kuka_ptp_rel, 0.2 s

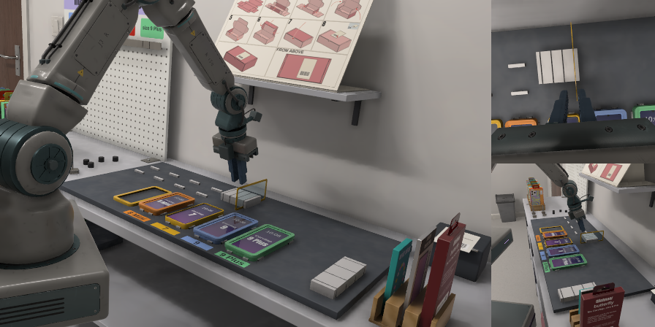R joints -31 31 -12 107 16 25 -15, 577 213 868, 28 13 -95, 41 -91 0, 16. Torso joints 454. Base. Camera 16 -801 1223, 48 84 -26, 88 -47 9

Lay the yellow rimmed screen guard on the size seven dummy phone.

PTP_REL {A1 0.97, A2 0.71, A3 0.69, A4 -1.83, A5 0.42, A6 -1.04, A7 -0.64}
GRIP(8.2)
